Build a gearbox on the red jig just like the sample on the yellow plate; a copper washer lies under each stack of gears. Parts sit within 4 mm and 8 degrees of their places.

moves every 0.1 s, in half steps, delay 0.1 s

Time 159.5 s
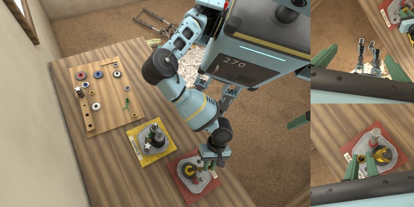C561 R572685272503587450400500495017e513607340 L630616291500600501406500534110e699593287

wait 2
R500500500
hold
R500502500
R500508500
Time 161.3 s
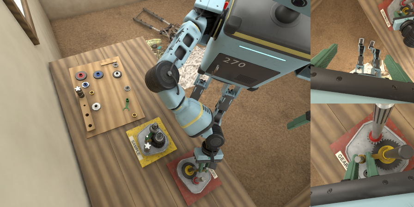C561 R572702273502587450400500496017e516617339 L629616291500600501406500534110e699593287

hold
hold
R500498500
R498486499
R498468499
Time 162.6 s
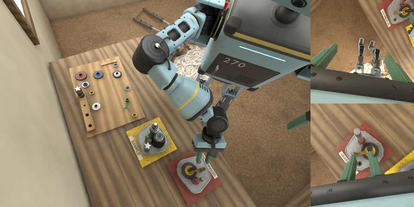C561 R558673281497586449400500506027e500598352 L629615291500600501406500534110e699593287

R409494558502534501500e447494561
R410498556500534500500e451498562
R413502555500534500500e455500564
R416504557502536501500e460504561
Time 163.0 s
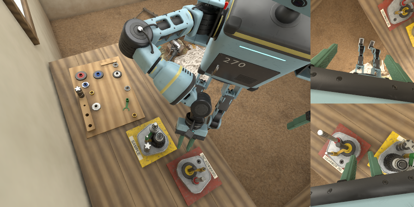C561 R541672293486586452404500528027e491597362 L630616291500600501406500534110e699593287

R420504554502536501500e468504556
R422506553502536501500e471506555
R425506551500536500500e475508555
R429508551500536500514e479510552
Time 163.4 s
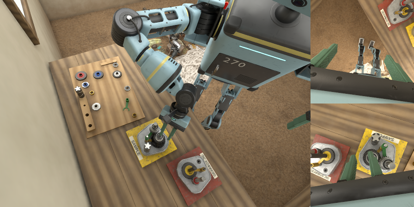C561 R521673306472587459417500556027e482599379 L630616291500600501406500534110e699593287

R429506551502536501500e481508551
R430508549502536501500e484512550
R433506548499534502500e486510550
R434508551499534502500e488510551
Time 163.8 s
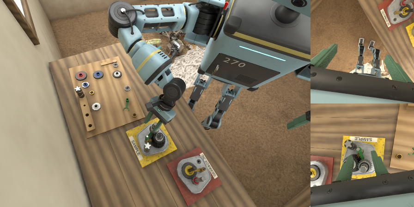C561 R507674316463587467433500574041e479601388 L630616291500600501406500534110e699593287

R436508552502536501500e489510549
R434508551500536500500e494510547
R437510550500534500500
R437510550500536500500
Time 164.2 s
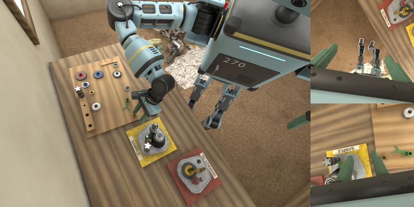C561 R493676328455587478456500590041e476603399 L630616291500600501406500534110e699593287

R438512550502536501500
R438510550500534500500
R438510552500534500500
R438512552500536500500
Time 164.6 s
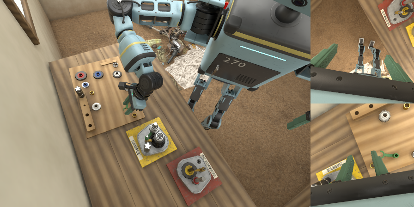C561 R477678340451587492484500599041e475606413 L630616291500600501406500534110e699593287

R437512554502536501500
R437512554502534501500
R439512555499536502500
R438514557499536502500
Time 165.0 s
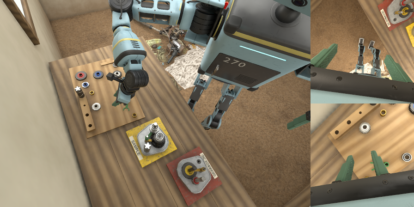C561 R463681353451587506512500599041e476608421 L630616291500600501406500534110e699593287

R435516558500534500500
R435516558500534500500
R434516562500536500500
R433518563500536500500
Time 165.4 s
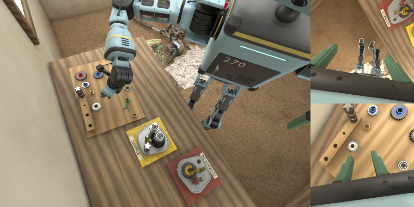C561 R451684364453587517535500594041e477609426 L630616291500600501406500534110e699593287

R432520565500534500500
R428522570502534501500
R427522572502534501500
R427524572499532502500
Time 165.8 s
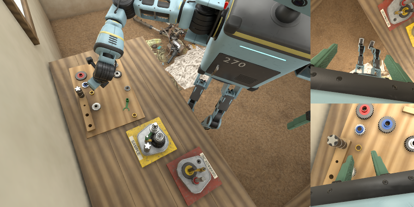C561 R433689381461587531562499579041e478611430 L630616291500600501406500534110e699593287

R428524570499530502500
R428526570500526500500
R428530570500518500500
R433532570500512500500
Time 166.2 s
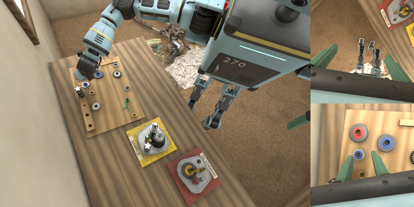C561 R419694395468587538576500565041e477611429 L630616291500600501406500534110e699593287

R445532555
R457532543
R472528525499498502500
R486522514
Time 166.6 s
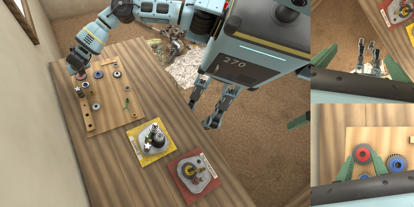C561 R407702408470587540580499560041e477614424 L629616291500600501406500534110e699593287

hold
hold
R500500500
hold
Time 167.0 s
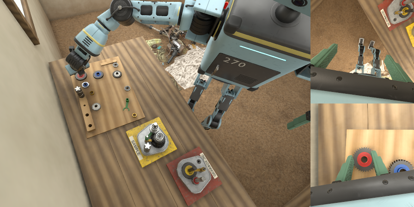C561 R405704410469587539579500561041e476615422 L630616291500600501406500534110e699593287

R500502500
R503508499
R505514498
R503522497
R501528498
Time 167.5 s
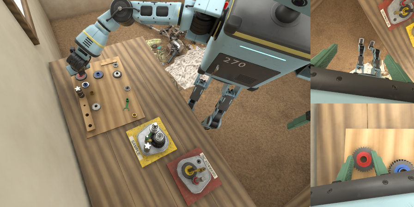C561 R405707409469587539579500561041e476616420 L630616291500600501406500534110e699593287

R500522500
R500514500
hold
hold
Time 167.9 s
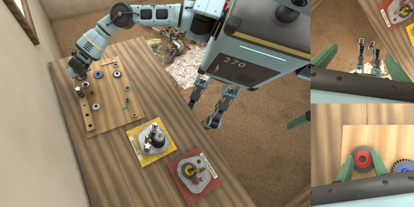C561 R405711409469587539579500561041e476618418 L629616291500600501406500534110e699593287

R500502500500500500460
hold
hold
hold
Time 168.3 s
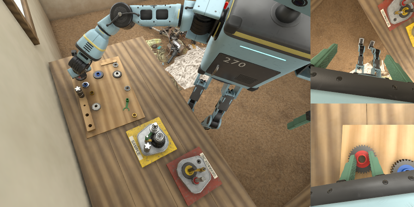C561 R405711409469587540579500561023e476618418 L630616291500600501406500534110e699593287

hold
hold
R501484498
R502464496
R503438486500498500500
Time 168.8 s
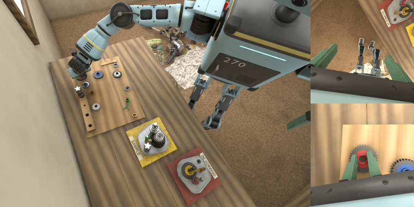C561 R406710409470587540579500561023e476617419 L629616291501600501406500534110e699593287

R509420471500496500500
R517416448500492500500
R522424429500486500500
R528436414502484501500
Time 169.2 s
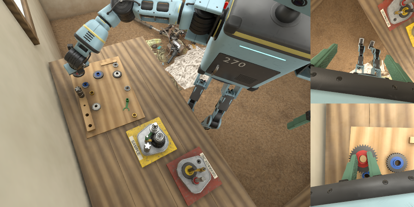C561 R408694403468587538577500564023e477612427 L630615291500600501406500534110e699593287

R533448408502484501500
R536460400500480500500
R537468403500480500500
R543472401500480500500e493488458
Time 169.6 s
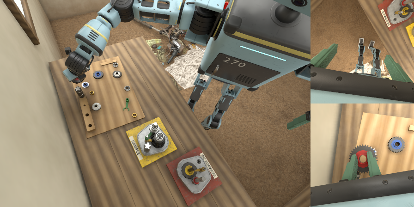C561 R416681380462586533566500575023e476610422 L629616291501600501406500534110e699593287

R545476400500478500500
R548478399500476500500
R549482401501476498500
R553484403500476500500
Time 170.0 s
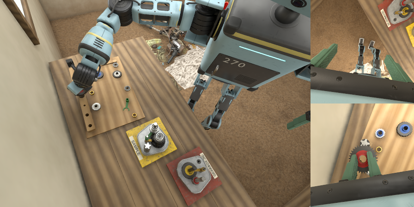C561 R424677360458586527554500584023e475608414 L629616291501600501406500534110e699593287

R556486404500476500500
R559486408500476500500
R564486407498474499500e506488444
R569488411500474500500e508486443
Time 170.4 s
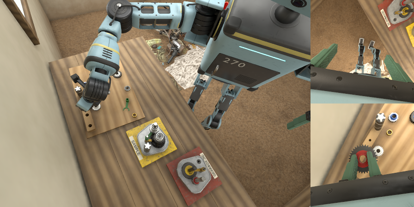C561 R438674337453587518535500594023e476606399 L629616291501600501406500534110e699593287

R572488415500474500500
R574490418500474500500
R577490421500474500500
R585490424500474500500
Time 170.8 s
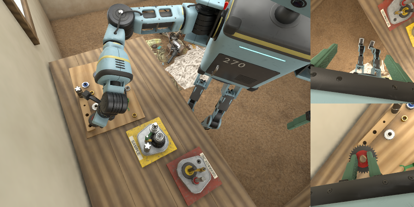C561 R452672320451586509519500598023e478605389 L629616291501600501406500534110e698593287

R587492430500474500500e520490446
R590494433498474499500e522490446
R592494438498476499500e524494447
R596498444500476500500e526498446
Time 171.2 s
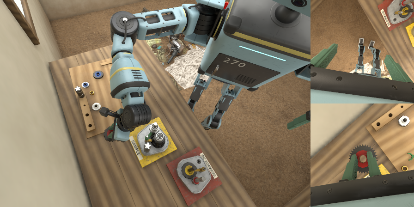C561 R471670304450586499498500600023e482604377 L629615291500600500406500534110e699593287

R597496447500476500500e529496445
R602498451500476500500e531498446
R602498457500478500500e535500447
R604496458500478500500e539498447
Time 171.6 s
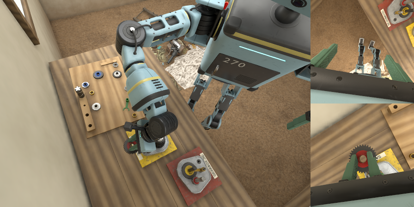C561 R493670292451586490480500598023e489603365 L629616291501600501406500534110e699594287

R605500461500480500500e544500445
R607506466501482498500e546504445
R606502468500482500500e549502449
R605504470500482500500e553504448
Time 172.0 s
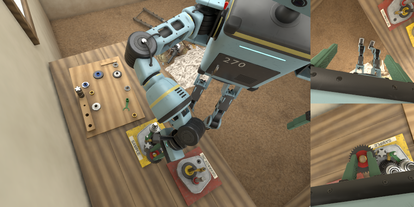C561 R516670283453587483466500594023e498603353 L629616291501600501406500534110e699593287

R607506470498484499500e560506449
R606510474500490500500e563510450
R600510476500494500500e569512453
R589518482e563516461
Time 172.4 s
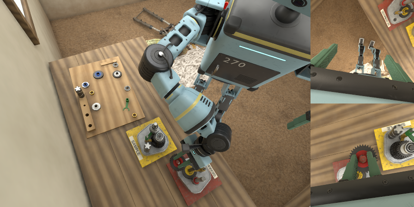C561 R539671276455587478455500589023e511605341 L629615291500600501406500534110e699593287

R571518484498498499500e555514471
R544522492
R523516496
R509510499
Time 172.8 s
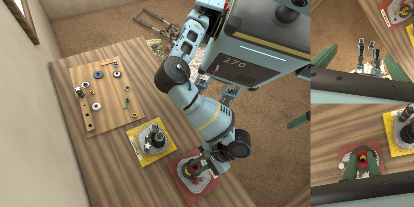C561 R556676273456587477454500589023e524609334 L630616291500600501406500534110e699593287

hold
hold
R504500500
R507504499
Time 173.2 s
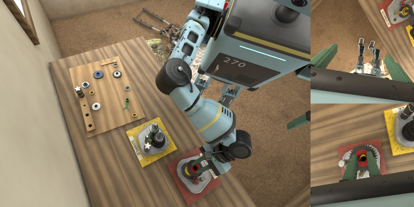C561 R556677273456587477454500589022e524609334 L629616291500600501406500534110e699593287

R506512500
R502516501
R500514500
R500508500
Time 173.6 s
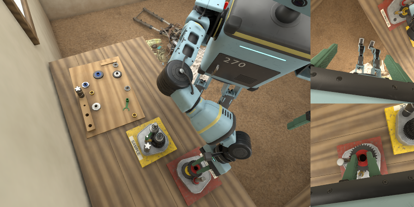C561 R557680273456587477454500589022e525611334 L630616291500600501406500534110e699593287

R500504500
hold
hold
hold
R500506500
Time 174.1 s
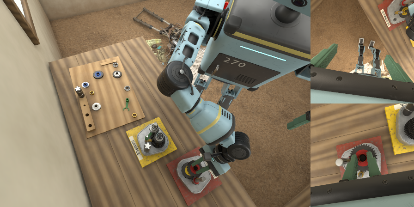C561 R557681273456587477454500589022e526612334 L629616291500600501406500534110e699593287

R500516500
R500530500
R500540500
R502548501
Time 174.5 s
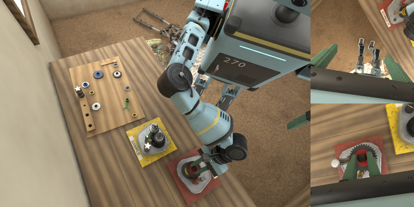C561 R557687273456587477454500589022e526614333 L630616291500600501406500534110e699593287

R502550501
R503542499
R501532498
R501520498
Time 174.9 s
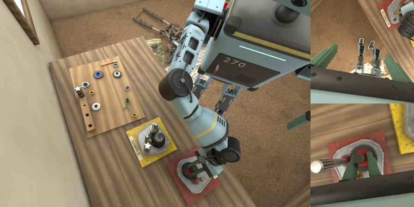C561 R557697273455587477454500589022e528620333 L629616291500600501406500534110e699593287

R503514499
hold
hold
hold
hold
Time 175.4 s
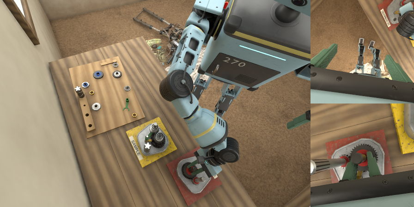C561 R557699273455586477454500589022e529622333 L629616291500600501406500534110e699593287

R501506498501500498510
R501504498
R501490498
R500468500
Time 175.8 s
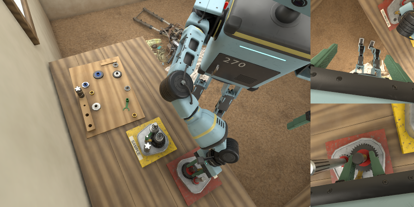C561 R557698273456587477454500589032e529622333 L630616291500600501406500534110e699593287

R499440502
R497420501e483448500
R491422505
R482438512
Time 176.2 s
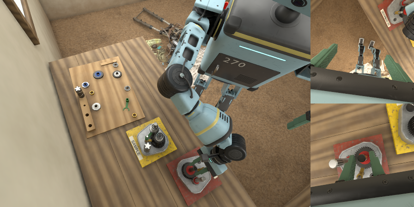C561 R557685273456587477454500589032e526615333 L630616291500600501406500534110e699593287

R454460527
R428480544500502500500
R413494555500504500500
R411502559500506500500
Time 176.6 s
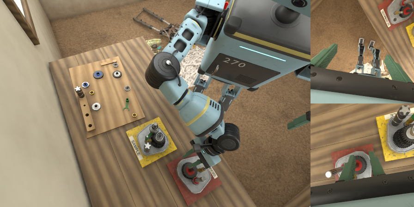C561 R543677282456587477455501589032e511608342 L629616291500600501406500534110e699593287

R411508559502506501500e428490559
R411512559502506501500e434492562
R411512559500506500500e435496569
R413514560500506500500e440500573
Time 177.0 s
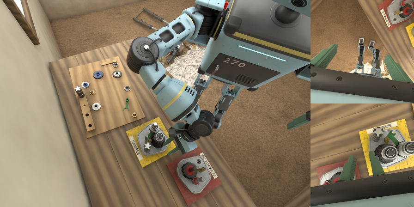C561 R523680295455587479459500591032e495607356 L630616291500600501406500534110e699594287

R413512560500508500500e446500575
R414514562502508501503e448502580
R414514562502508501500e453504582
R414514562500508500500e462504584
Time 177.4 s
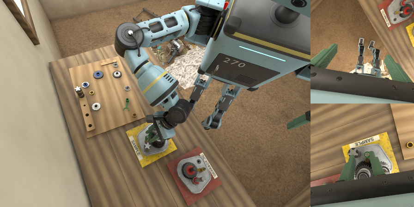C561 R504682309454587482464500593035e483607374 L630616291500600501406500534110e699594287

R415516565500508500500e467504586
R417514566500508500500e470500589
R419514566500506500500
R417514566500508500500
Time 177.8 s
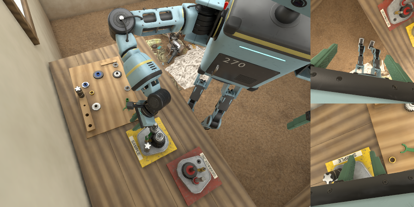C561 R485686324453587484469500595035e477608394 L630616291500600501406500534110e699594287

R419512566500508500500
R417514570502508501500
R419514571501508503500
R422514570499508502500
